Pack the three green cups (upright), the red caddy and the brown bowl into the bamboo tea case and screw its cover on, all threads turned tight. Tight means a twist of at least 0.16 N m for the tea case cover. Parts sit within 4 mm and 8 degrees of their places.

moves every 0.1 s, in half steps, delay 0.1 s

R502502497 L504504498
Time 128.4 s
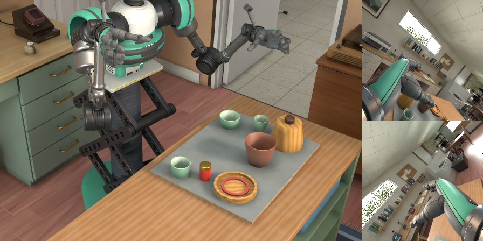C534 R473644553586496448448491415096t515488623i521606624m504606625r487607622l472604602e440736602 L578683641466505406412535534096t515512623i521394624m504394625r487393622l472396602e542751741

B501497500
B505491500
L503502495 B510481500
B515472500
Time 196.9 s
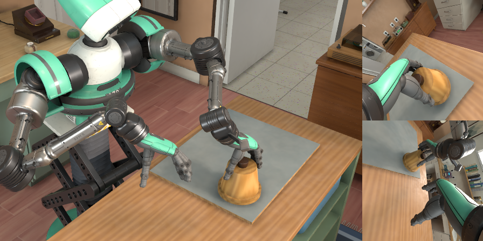C534 R495710497510594467596500528094t515492624i521598627m504602625r488602622l473600604e401710500 L552727530501600499416500446096t515510624i521398625m505396625r488395622l473397603e530676597

L504504494501500502500
Lt501497501
Ll500498499
Lt500498501i500505500m499504500r500504500l500504502
Ll500505502
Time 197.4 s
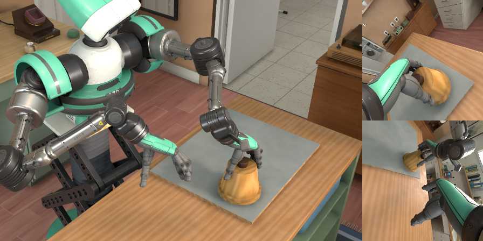C534 R495710497510594467596500528094t515492624i521598627m504602625r488602622l473600604e401710500 L551727530500600500416500446096t516509624i521398625m505396625r488396622l472399604e530676597

Lt499499500i500505500m499505500r500504500l500504502
Li500504500m500505500r500504500l500501501
Li500505500m500505500r500504500l500504502
Li500505500m500505500r500504500l500503501
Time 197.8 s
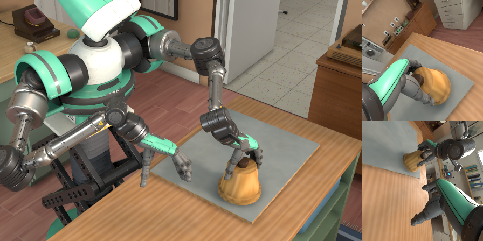C534 R495710497510594467596500528094t515492624i521598627m504602625r488602622l473600604e401710500 L552727530500600500416500446090t515509624i521405625m504403625r488401622l472404606e530676597

Li500499500m500505500r500504500l500505502
Lm500505500r500504500l500505501
Lt500487503i500507501m500502500r500507500l499500500
Lt501473503i500515501m500506500
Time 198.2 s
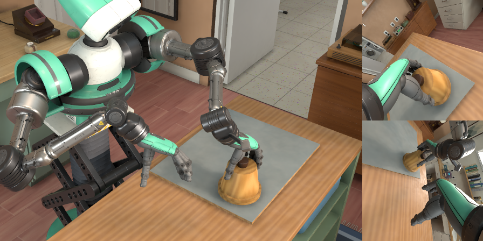C534 R495710497510594467596500528094t515492624i521598627m504602625r488602622l473600604e401710500 L552727530500600500416500446089t515509624i521405625m504406625r488406622l473412609e530676597

Lt501460501i499521500m500510499
Lt501461500i499522500m500512499
L505506493500508500500t500463500i499523500m501513499r500505500
L504510494500528500500t500464500
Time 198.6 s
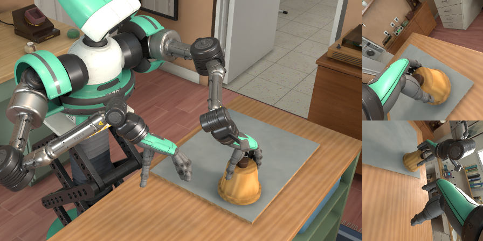C534 R495710497510594467596500528094t515492624i521598627m504602625r488602622l473600604e401710500 L551727530500600500416500446083t516503625i521406625m503405625r488410622l472409608e531676598

L504514496500552500500
L504514496500574500500r500505500
L503516496500590500500e560468593
L503516496500598500500e557472601
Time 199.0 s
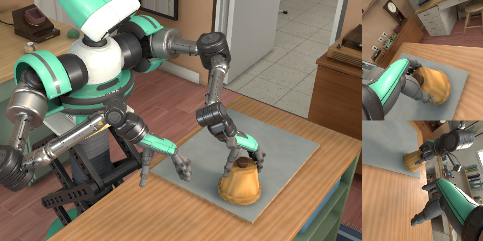C534 R495710497510594467596500528094t515492624i521598627m504602625r488602622l473600604e401710500 L551727529501600499401501485083t516504625i521406626m504405625r488411622l472409608e540673609

L504514498501600502500e551480602
L504514498500600500500e545488603
L504514500500602500500e539498601
L504514500500602500500t498463500r501503500e533510593
